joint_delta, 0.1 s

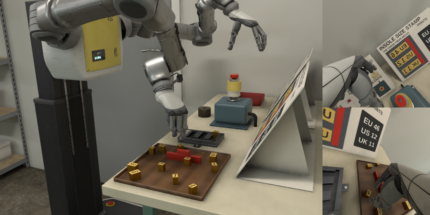R joints 98 32 -111 118 -120 84 -30, 480 -105 63, 0 1 -100, 81 -59 0, 14, tips 15 30 134, 16 73 135, 7 47 80, -10 44 71. L joints 48 64 -26 131 59 -98 61, 592 284 304, 0 0 -100, -100 0 0, 104, tips 9 10 133, 25 -112 135, 6 -113 135, -11 -113 131. Torso joints 700. Base. Camera 902 -974 435, -46 84 -28, 88 47 -4

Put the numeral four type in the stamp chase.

R498498498497501501499499t499500500i500500500m500500500r500500500 B500500500
